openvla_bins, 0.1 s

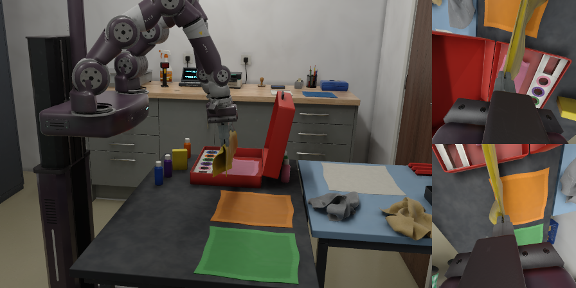R 31 -5 1380, 10 96 25, 99 -6 -15, 3. L 55 -56 1553, 40 91 14, -90 37 21, 3. Base. Camera 586, 1 -96 -28

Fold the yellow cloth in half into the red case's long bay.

133 124 144 127 129 124 0 133 123 144 133 128 126 0 128 128 128
